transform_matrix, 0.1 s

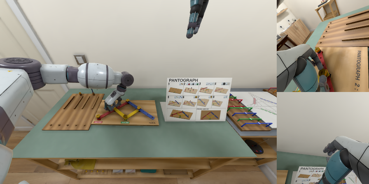R 689 -14 528, 0 0 -100, 99 -11 0, 119, tips 21 -14 152, 30 130 154, 6 130 155. L 569 353 42, 2 0 -100, 89 -46 2, 9, tips 25 -37 133, 27 -76 135, 8 -56 78. Base. Camera 210 30 570, 72 27 -63, 35 -94 0
right matrix: 0.111 0.994 -0.001 0.689 0.994 -0.111 -0.003 -0.014 -0.004 -0.001 -1.000 0.528; gripper: 0.119; thumb: 0.021 -0.014 0.152; index: 0.030 0.130 0.154; middle: 0.006 0.130 0.155
left matrix: 0.462 0.887 0.021 0.569 0.887 -0.462 0.005 0.353 0.014 0.016 -1.000 0.042; gripper: 0.009; thumb: 0.025 -0.037 0.133; index: 0.027 -0.076 0.135; middle: 0.008 -0.056 0.078
base: 0.000 0.000 0.000

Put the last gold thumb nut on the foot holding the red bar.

right matrix: 0.108 0.994 0.000 0.689 0.994 -0.108 -0.003 -0.014 -0.003 0.001 -1.000 0.528
left matrix: 0.459 0.888 0.024 0.570 0.888 -0.460 0.009 0.353 0.019 0.017 -1.000 0.041; gripper: 0.000; thumb: 0.025 -0.042 0.130; index: 0.028 -0.071 0.132
